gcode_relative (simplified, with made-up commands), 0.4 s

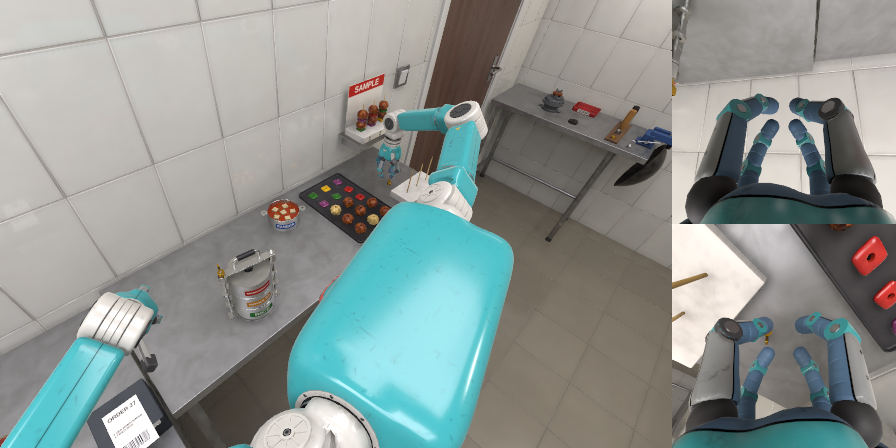R 321 -705 82, -1 0 -100, 97 -26 -1, 34, tips 0 -23 124, 24 0 123, 0 24 123, -23 0 123. L 460 219 257, 59 -28 -76, -18 87 -46, 20, tips 0 17 123, 16 0 123, 0 -16 123, -16 0 123. Base. Camera -18 346 863, 32 -63 -70, -86 -51 6

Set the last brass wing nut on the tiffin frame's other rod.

T1 G91 G1 X-5.7 Y-39.3 Z-14.9 A0.0 B0.0 C-1.7 S34.3
T2 G91 G1 X0.0 Y0.0 Z0.0 A0.0 B0.0 C0.0 S19.5
